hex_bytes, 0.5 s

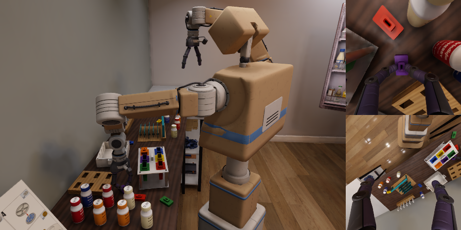R 103 170 1256, -2 100 1, -67 0 -75, 126, tips 0 -74 146, 0 74 147. L -232 657 842, 0 100 1, -73 1 -69, 14, tips 0 10 146, 0 -21 147. Base. Camera 683, 0 35 94, 100 1 0

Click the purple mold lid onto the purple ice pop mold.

8058027FE8008008000008008008008008008007E776D3C27EF7F3A06FFF800800800800800800800800800
